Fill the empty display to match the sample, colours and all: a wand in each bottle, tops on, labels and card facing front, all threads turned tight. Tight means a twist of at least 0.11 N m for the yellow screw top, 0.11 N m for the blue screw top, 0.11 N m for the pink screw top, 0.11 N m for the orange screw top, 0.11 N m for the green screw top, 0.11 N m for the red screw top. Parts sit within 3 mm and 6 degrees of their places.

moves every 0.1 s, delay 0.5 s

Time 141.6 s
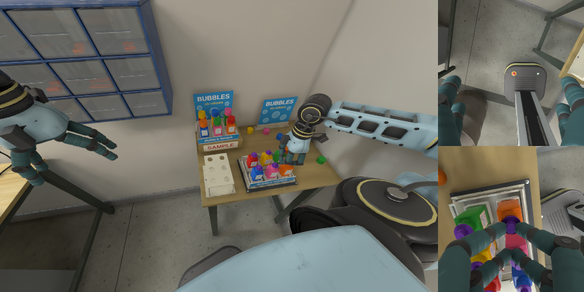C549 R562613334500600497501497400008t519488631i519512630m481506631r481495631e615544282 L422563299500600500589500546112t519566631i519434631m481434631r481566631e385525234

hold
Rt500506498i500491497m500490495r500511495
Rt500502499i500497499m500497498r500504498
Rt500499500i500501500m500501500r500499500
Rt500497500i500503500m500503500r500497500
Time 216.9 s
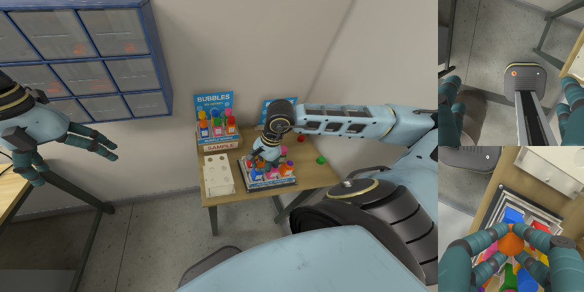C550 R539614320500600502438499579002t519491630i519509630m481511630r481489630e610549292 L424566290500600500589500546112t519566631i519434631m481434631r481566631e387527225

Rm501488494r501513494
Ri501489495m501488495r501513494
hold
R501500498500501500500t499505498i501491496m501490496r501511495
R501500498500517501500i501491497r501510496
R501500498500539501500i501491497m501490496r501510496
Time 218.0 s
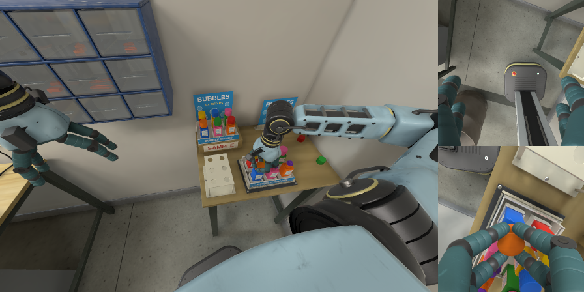C550 R539614319500600502452498587002t519491630i519509630m481511630r481489630e610548291 L424566290500600500589500546112t519566631i519434631m481434631r481566631e387527225

R500501499500573501500i501486494m501485493r501515493
R500500499501572501500i501486494m501485493r501515493
R500500498501572501500
R500500498501573501500
R500501498500573501500
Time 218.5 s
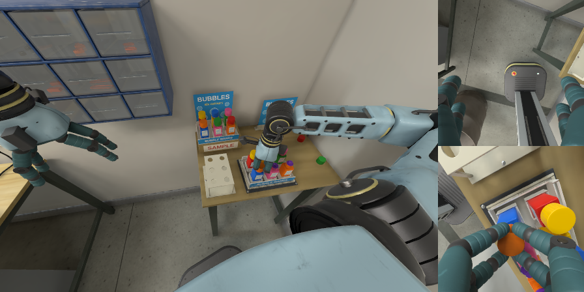C550 R539615320500600501547499588001t519491630i519509630m481511630r481490630e610549292 L424566290500600500589500546112t519566631i519434631m481434631r481566631e387527225

R500501499500573502500
R500500499500572502500
R500500499500572501500
R500500499500573501500
R500500499500573501500
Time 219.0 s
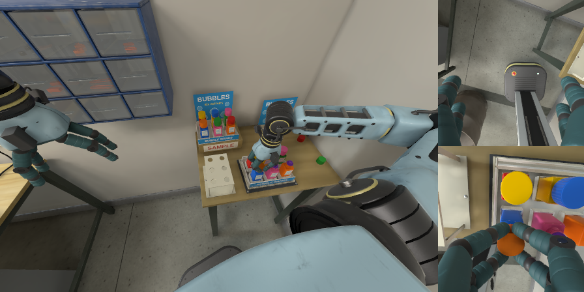C550 R539615319500600502600500495001t519491630i519509630m481511630r481490630e610549292 L424566290500600500589500546112t519566631i519434631m481434631r481566631e387527225

R500501499500573501500
R500500498500572501500
R500500499500572501500
R500500499500573501500
R500500499500573502500
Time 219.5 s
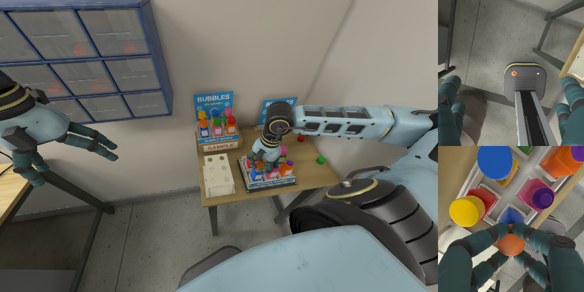C550 R539615320500600502556502417001t519491630i519509630m481511630r481490630e610549292 L424566290500600500589500546112t519566631i519434631m481434631r481566631e387527225

R500500499500573502500
R500500499500572501500t499506497i501488494m501487494r501514493
R500500499500556501500t500503499i500494498m500494498r500506498
R500500499500534501500t500499500i500501500m500501500r500499500
Rt500498500i500503500m500503500r500498500
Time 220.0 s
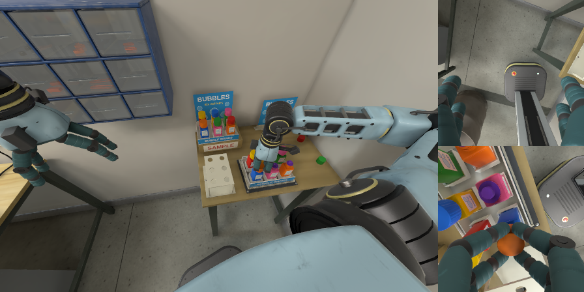C550 R539615320500600502458502409001t519491630i519509630m481511630r481490630e610549292 L424566290500600500589500546112t519566631i519434631m481434631r481566631e387527225

Rt500496500i500504500m500504500r500496500
Rt500490500i500511500m500510500r500490500
Rt499488501i500513501m500511501r500488501
Rt499488501m500507501r500488501
R500499499500499500500t500496500i500504500m500502500r500497500
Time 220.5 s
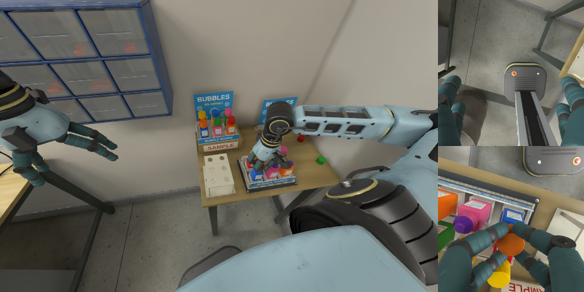C550 R539615320500600502409500459005t519490630i519510630m481512630r481488630e610548292 L424566290500600500589500546112t519566631i519434631m481434631r481566631e387527225

R500498499500483499500t500501500r500501500
R500497499500461499500i500499500r500503500
R500498499500442499500
R500498499500432499500
R500499499501429499500
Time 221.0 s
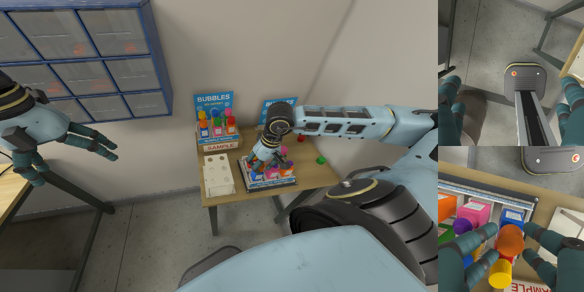C550 R539615319500600501409500459031t518476631i519523631m481522631r481475631e610548291 L424566290500600500589500546112t519566631i519434631m481434631r481566631e387527225

R500499498501428499500
R500499498501427499500
R500499499500427499500
R500499499500427499500
R500500499500428499500
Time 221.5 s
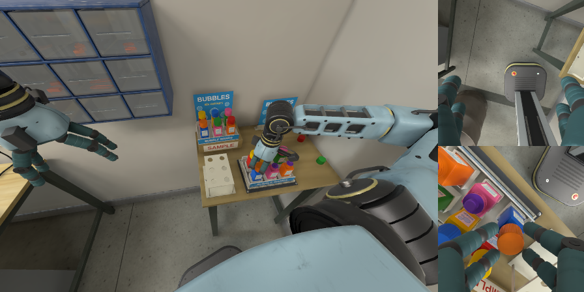C550 R539614320500600501460501408027t519478631i519522631m481522631r481478631e610549292 L424566290500600500589500546112t519566631i519434631m481434631r481566631e387527225

R500500499501428499500
R500499499501428499500
R500499499501427499500
R500499499500427499500
R500500499500427499500
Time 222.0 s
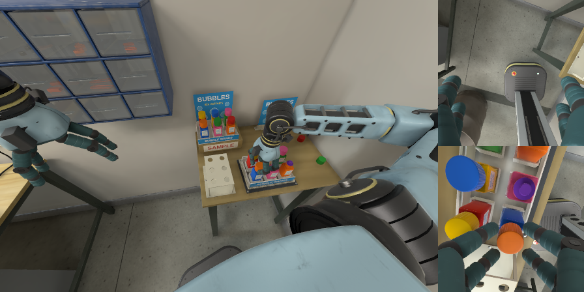C550 R539614320500600501558501419027t519478631i519522631m481522631r481478631e610548292 L424566290500600500589500546112t519566631i519434631m481434631r481566631e387527225

R500499499500428499500
R500499499500428499500
R501499499500428499500
R501500499500427499500
R500500499501427499500
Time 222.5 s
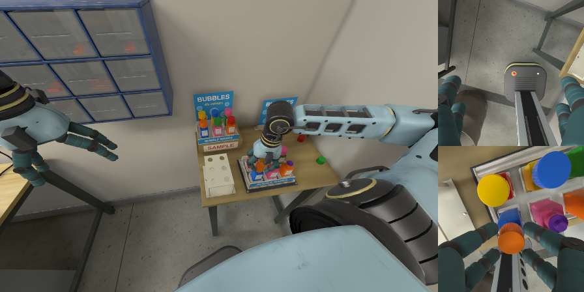C550 R539614320500600502600500508027t519478631i519522631m481522631r481478631e610548292 L424566290500600500589500546112t519566631i519434631m481434631r481566631e387527225

R500500499501427499500
R500499498500428499500
R500499498500428498500
R500499499500429498500t500502500i500498500m500499500r500502500
R500500499500444499500t500504500i500495500m500496500r500505500
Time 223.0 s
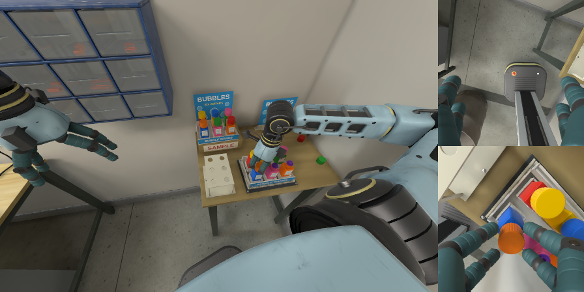C550 R539614320500600502535498594027t519478631i519522631m481522631r481478631e610548292 L424566290500600500589500546112t519566631i519434631m481434631r481566631e387527225

R500500499500466500500t500504500
Rt500504500i500495500m500496500r500504500
R501499499500496500500t500504500i500495500m500496500r500504500
Rt500504500i500495500m500496500r500504500
Rt500504500i500495500m500496500r500504500
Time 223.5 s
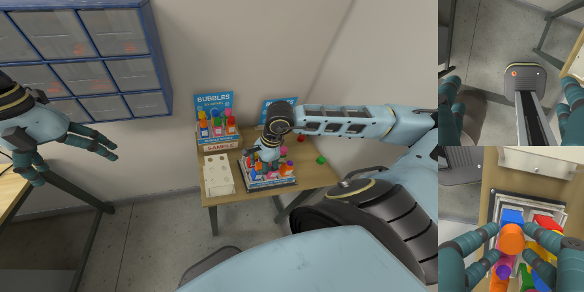C550 R539614320500600502449498586023t519480631i519520631m481521631r481480631e610548292 L424566290500600500589500546112t519566631i519434631m481434631r481566631e387527225

Rt500504500i500496500m500496500r500504500
Rt500501500i500501500m500499500r500499500
R500500499t500503499i500494498m500495498r500506498
Rt500507497i500487494m500488495r500513495
R500501499t500511495i500481491m500483492r500518492
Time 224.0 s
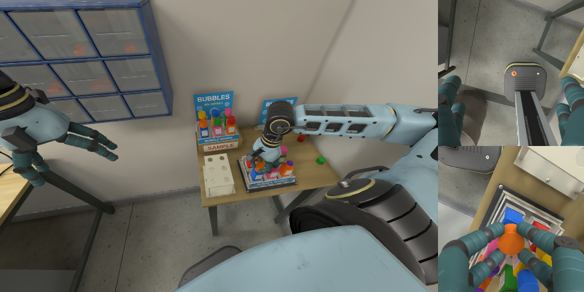C550 R539614320500600502438499579010t519486631i519513631m481515631r481486631e610547291 L424566290500600500589500546112t519566631i519434631m481434631r481566631e387527225

Ri500484492
R500501498t500506497i500489495m500489495r500512494
Rt500504498i500491496m500491496r500510495
R500501498m500491497r500510496
R500501499r500511496
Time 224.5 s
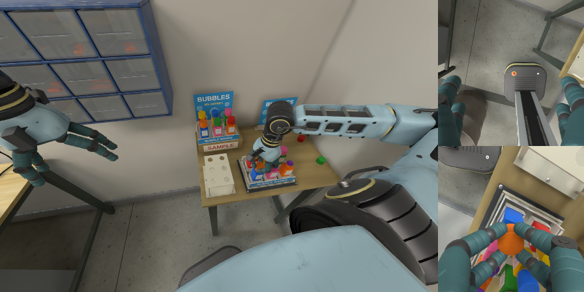C550 R539615320500600502439499579003t519490630i519509630m481512630r481488631e610548292 L424566290500600500589500546112t519566631i519434631m481434631r481566631e387527225

Rt499505498i500489495m500489496r500513495
Rt499506497i500487494m500487494r500515493
R500500499500516500500t499507497i500486493m500486494r500516493
R500500498500539501500
R500500498500559501500
R500500499500569501500
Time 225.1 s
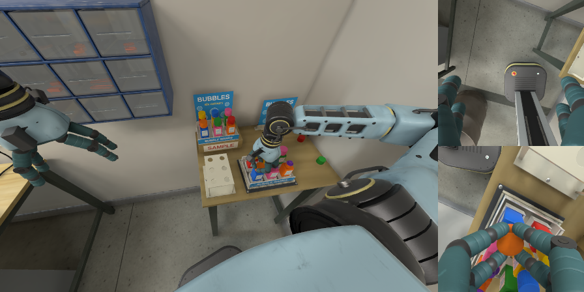C550 R539615320500600502439498579002t519491629i519509630m481512630r481488630e610548292 L424566290500600500589500546112t519566631i519434631m481434631r481566631e387527225

R500500499500572501500
R500501499500573502500
R500500499500573502500
R500500499500573502500
R500500499500573501500
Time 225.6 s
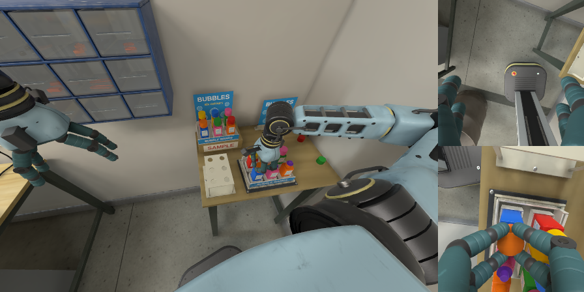C550 R539615319500600502487498599002t519491629i519509629m481511630r481489630e610548292 L424566290500600500589500546112t519566631i519434631m481434631r481566631e387527225

R500500499500573501500
R500501499500573501500
R500500499501573501500
R500500498501573501500
R500500498500573501500
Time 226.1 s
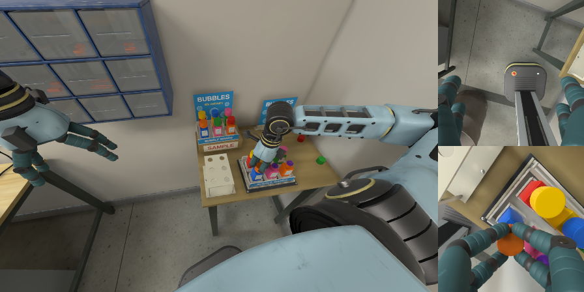C550 R539615320500600501579499562002t519491629i519509629m481511630r481489630e610548292 L424566290500600500589500546112t519566631i519434631m481434631r481566631e387527225

R500501499500573501500
R500500499500573501500
R500500499500573501500
R500500499500573501500
R500500499500573501500
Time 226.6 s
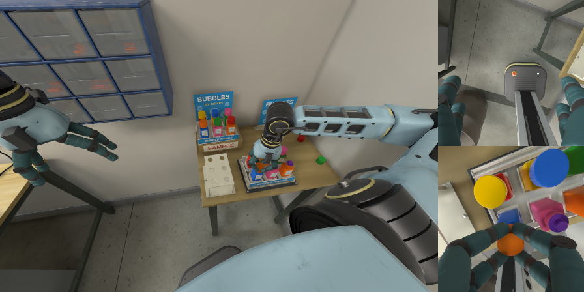C550 R539615320500600502593501464002t519491629i519509629m481511630r481489630e610548292 L424566290500600500589500546112t519566631i519434631m481434631r481566631e387527225

R500500499500573501500
R500500499500569501500
R500500499500562501500
R500500499500555501500
R500501499500549501500
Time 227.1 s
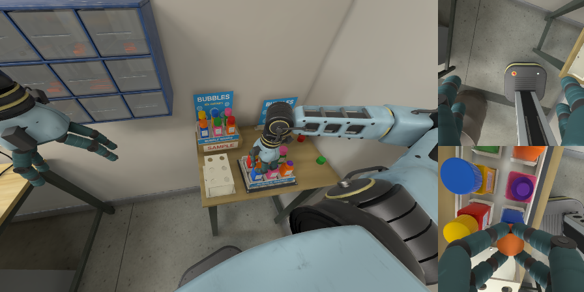C550 R539615320500600502516502401002t519491629i519509629m481511630r481489630e610548292 L424566290500600500589500546112t519566631i519434631m481434631r481566631e387527225

R500501499500544501500
R501501499500540500500
R501501499500537500500
R500500499500536500500
R500499499500498500500
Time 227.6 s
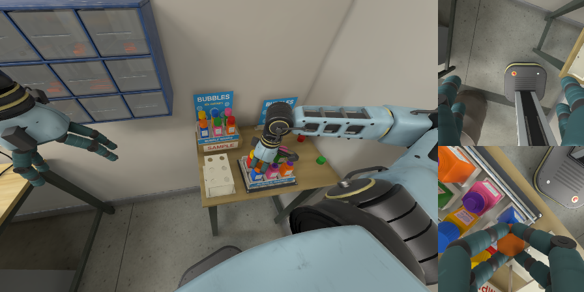C550 R539615320500600502435501424001t519491629i519508629m481511630r481490630e610548292 L424566290500600500589500546112t519566631i519434631m481434631r481566631e387527225

Rt500509496i500490495m500485493r500511495
hold
hold
hold
R500500499500495500500t499507497i500490495m500489495r500511495
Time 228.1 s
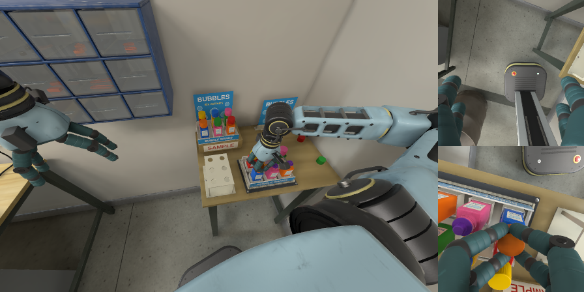C550 R539616320500600502409501459000t519490629i519506628m481511630r481492629e610549292 L424566290500600500589500546112t519566631i519434631m481434631r481566631e387527225

R500500499500489500500t500503499i500496498m500495498r500505498
R500500499500484500500t500499500i500501500m500501500r500499500
R500500499500482500500t500497500i500502500m500503500r500498500
R500500499500481500500t500495500i500504500m500505500r500496500
R501500499500481499500t499490501i500510501m500510501r500491500
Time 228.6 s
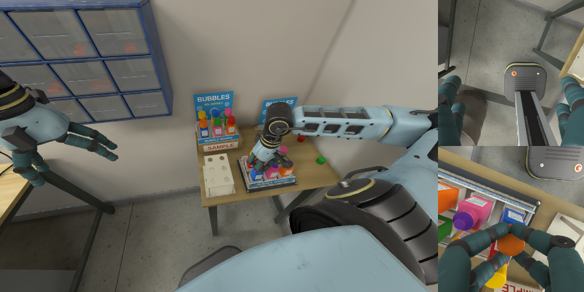C550 R539616320500600502415501447000t519491629i519507629m481510629r481491629e610549292 L424566290500600500589500546112t519566631i519434631m481434631r481566631e387527225

R501500498500481499500t499489502i500512502m500511502r500490501
R500498498500482500500i500512501m500509501r500490501
R500488498501487500500t500498501i500505501m500503501r500496501
R500475499t500498500i500503500m500502500r500497500
R502459499500499500500t500499500r500499500
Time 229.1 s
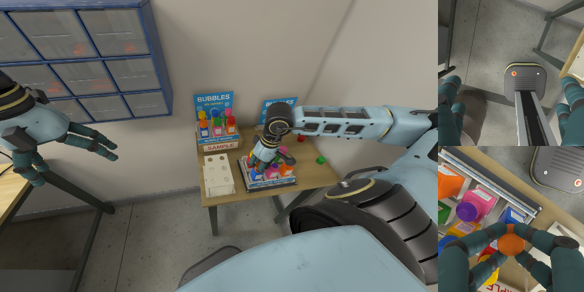C550 R539616320500600501431501427011t519485629i519513629m481515630r481486630e610549292 L424566290500600500589500546112t519566631i519434631m481434631r481566631e387527225

R505447499500503500500
R513438499500510499500
R524437499500519499500
R541456499501534499500
R556482500502547499500e506451434
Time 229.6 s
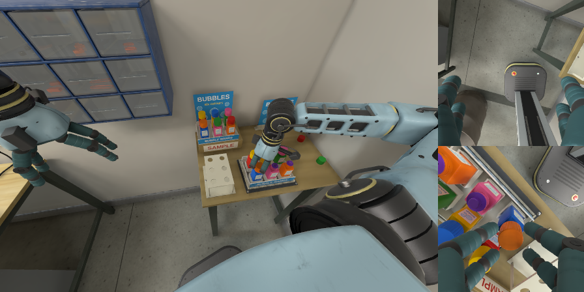C550 R539607320500600502444502417030t519477631i519523631m481523631r481477631e610546291 L424566290500600500589500546112t519566631i519434631m481434631r481566631e387527225

R565511501503554499500
R567529503503555499500
R566539507503553498500
R565541512503551498500
R565541517504548498500
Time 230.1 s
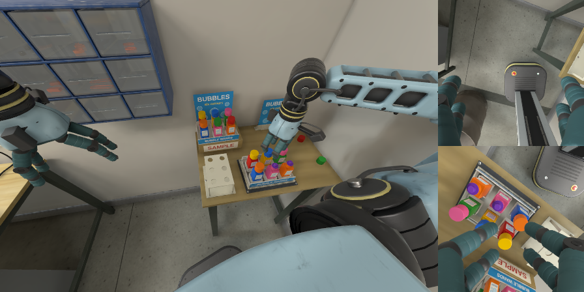C550 R553590320502600503416503445030t519477631i519523631m481523631r481477631e613528275 L424566290500600500589500546112t519566631i519434631m481434631r481566631e387527225

R565540520505547498500
R565539524505545498500e502505513
R564538527505544498500e504512520
R563537529505543499500e505518524
R562536530506542499500e505521526
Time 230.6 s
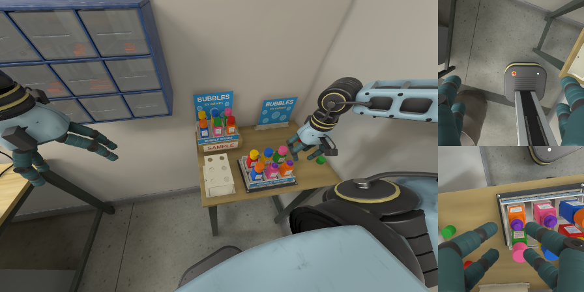C550 R577604324505600504401505509030t519477631i519523631m481523631r481477631e611519261 L424566290500600500589500546112t519566631i519434631m481434631r481566631e387527225

R558534529506539499500
R552530526506534499500
R541524520505527499500
R529517514504519499500
R516510508502511499500
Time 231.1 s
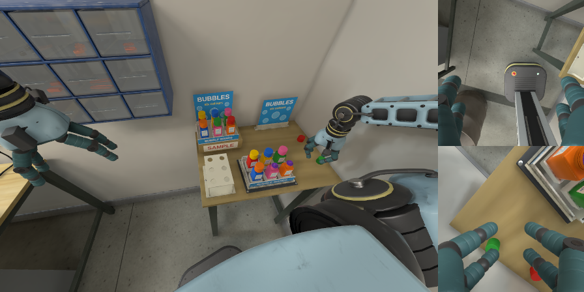C550 R603619335508600505425503566030t519477631i519523631m481523631r481477631e612524269 L424566290500600500589500546112t519566631i519434631m481434631r481566631e387527225

R507504503
R502501500501502499500
R500499499
hold
hold
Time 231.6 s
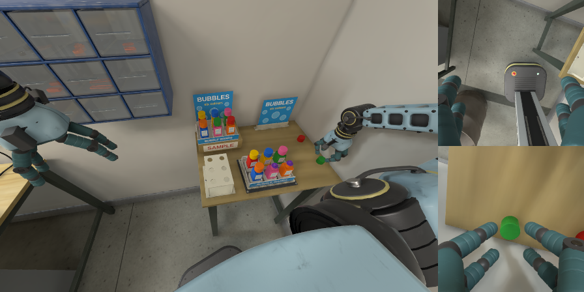C550 R620629344511599507454499589030t519477631i519523631m481523631r481477631e613532276 L424566290500600500589500546112t519566631i519434631m481434631r481566631e387527225

R499503499498496496500t500501500i500498500m500498500r500502500
R498508499497492492500t500505499i500492498m500492498r500508498
R498514499496489488500t500501500i500498500m500498500r500502500
R498518499496489488500t500506499i500492498m500492498r500508498
R499519499497492491500t500501500i500499500m500499500r500501500
R499518499498495495500t500505498i500493498m500493498r500507498
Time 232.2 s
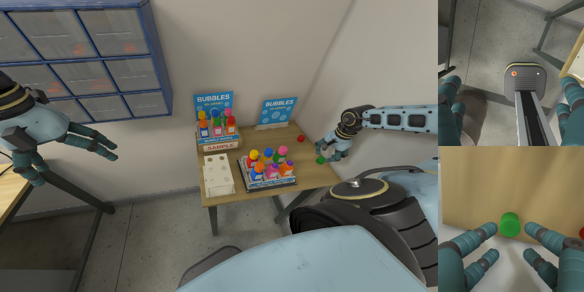C550 R620629344512599508455498589030t519477631i519523631m481523631r481477631e613532276 L424566290500600500589500546112t519566631i519434631m481434631r481566631e387527225

R499512498t500503501i500499502m500498502r500501502
Ri500499502r500501502
R499501498i500499502m500499502r500501502
Rt500504500i500496500m500496500r500497500
Rt500505500i500495500r500497500
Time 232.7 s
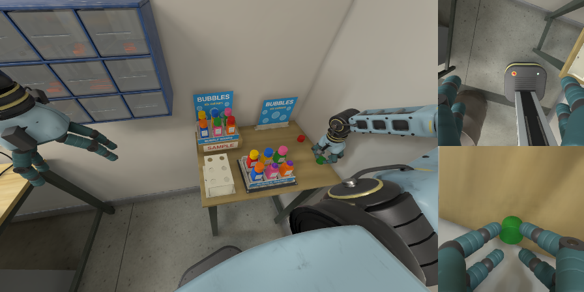C550 R620636344524597505445510583018t519482630i519517629m481516630r481484629e613536282 L424566290500600500589500546112t519566631i519434631m481434631r481566631e387527225

Rt500503499i500496498m500495498r500506498
Rt500506497i500490495m500489495r500514496
Rt500509495i500486493m500486493r500517493
Rt500507497i500489495m500489495r500511496
R500498499i500490496m500490496r500509497
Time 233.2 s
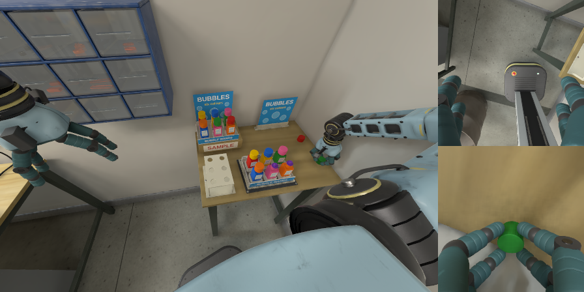C550 R620638344525597505444511582011t519486631i519514631m481513631r481484631e612536282 L424566290500600500589500546112t519566631i519434631m481434631r481566631e387527225

R500490499t499505498
R498480499500499500500
R493464497499493501500
R486453494497485502500
R471449490494470504500t499507497i500488495m500489495r500512495e499475476
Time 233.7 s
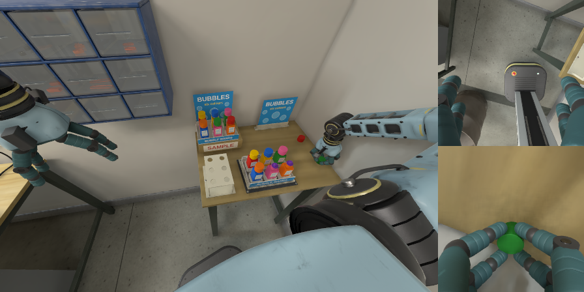C550 R620638344525597504444511582007t519488630i519512630m481511630r481488630e612536282 L424566290500600500589500546112t519566631i519434631m481434631r481566631e387527225

R458452485492456506500t499508496i500487494m500487494r500513494e500479473
R448461482491444507500t500509496i500485493m500486493r500515493
R443469480491439508500
R441476480493436508500r500513495
R440478480495435508500m500487494r500514494
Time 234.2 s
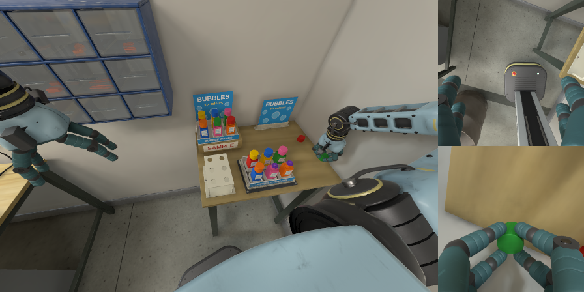C550 R617627343524597505436512576008t519488630i519512630m481511630r481487630e612528276 L424566290500600500589500546112t519566631i519434631m481434631r481566631e387527225

R440479479498434508500e504503482
R440478479500434508500e505507484
R440478479502434508500e506510486
R440478479504435508500e506512491
R440479480507435507500e506514494
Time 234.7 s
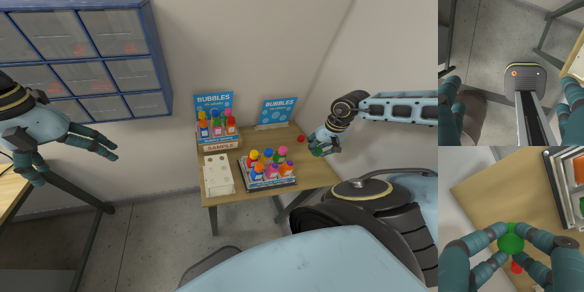C550 R596613337509599508401509507007t520488630i519512630m481507628r481491629e612523267 L424566290500600500589500546112t519566631i519434631m481434631r481566631e387527225

R441482480509436507500e507516498
R446492481510442506500
R454504484509451506500
R469516489507467504500
R482521493504481503500
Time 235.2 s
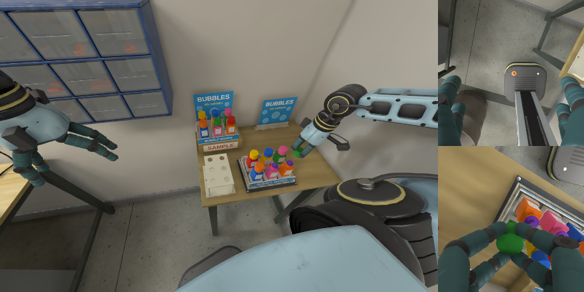C550 R569603328489599510442502419007t520488630i519512630m481507628r481492629e614526261 L424566290500600500589500546112t519566631i519434631m481434631r481566631e387527225

R492516496
R497508498501497501500
Rt499507497i500487494m500493497r500508496
Rt499505498i500490496m500495498r500505498
hold
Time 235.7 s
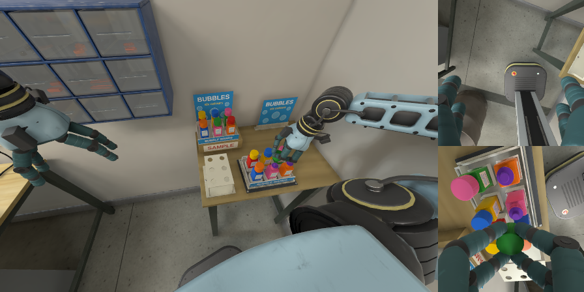C550 R552604323477597510498510401007t520488630i519512630m481507628r481492629e616531264 L424566290500600500589500546112t519566631i519434631m481434631r481566631e387527225

Rm500495498
R501500499
R502501499499500498500
R504502498499500496500
R505503498498500495500
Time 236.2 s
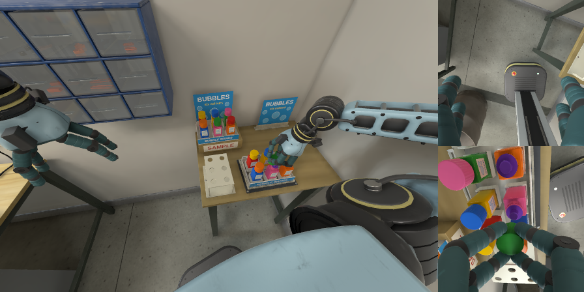C550 R551607322476597510503511401008t520488630i519512630m481507628r481491629e616531265 L424566290500600500589500546112t519566631i519434631m481434631r481566631e387527225

R505503499499500495500
R505503499498500495500
R505503499499500495500
R505503498498500495500
R504504498499500496500
R502505499
